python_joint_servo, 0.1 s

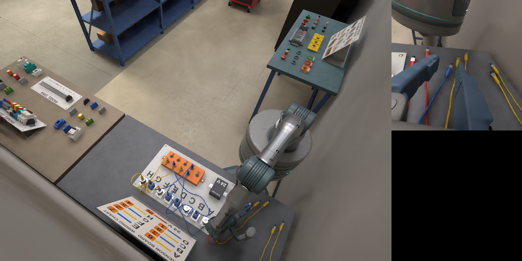R joints 55 75 85 15 83 2, 284 -254 65, -29 86 -43, 94 34 6, 38. Torso joints 400. Base. Camera 493 -655 1254, -52 18 -84, 25 97 5
arm.servo_j([0.962, 1.309, 1.490, 0.258, 1.455, 0.030])
arm.gripper.move(0.038)
torso.move(0.400)
base.move(0.000, 0.000, 0.000)

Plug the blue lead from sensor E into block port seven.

arm.servo_j([0.961, 1.313, 1.497, 0.260, 1.446, 0.028])
arm.gripper.move(0.023)
